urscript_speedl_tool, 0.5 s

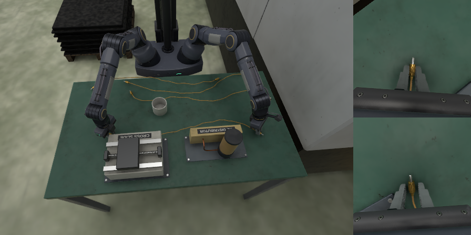R -349 922 448, 0 100 0, 37 0 93, 25. L 448 920 466, 28 94 -21, -61 0 -79, 12. Base. Camera 1785, 0 86 52, 100 0 0

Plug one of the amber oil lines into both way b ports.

speedl(in_tool([0.001, -0.001, 0.001, -0.01, -0.01, 0.00]), a=5) # right
rq_move(255) # right
speedl(in_tool([0.000, 0.000, 0.000, 0.00, 0.00, 0.00]), a=5) # left
rq_move(255) # left
set_base([0.000, 0.000, 0.000])
